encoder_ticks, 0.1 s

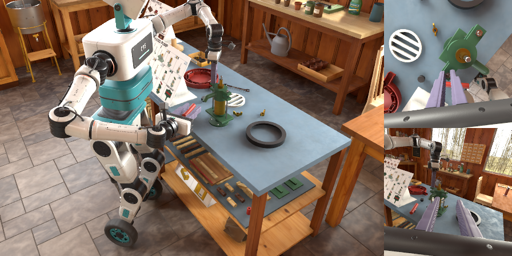R joints 65 81 -75 99 -10 62 -96, 443 -219 338, 16 98 -14, 99 -16 0, 40. L joints 111 54 -109 115 -79 83 63, 410 236 224, 0 0 -100, 8 -100 0, 12. Torso joints 384. Base. Camera 785 -1251 1037, -26 77 -59, 95 31 -1
2789,2968,1193,3175,1936,2751,953,40,3315,2658,805,3355,1147,2997,2766,12,384,0,0,2048

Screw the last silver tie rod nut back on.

2788,2968,1193,3174,1937,2751,953,40,3293,2664,833,3357,1137,3010,2448,0,384,0,0,2048
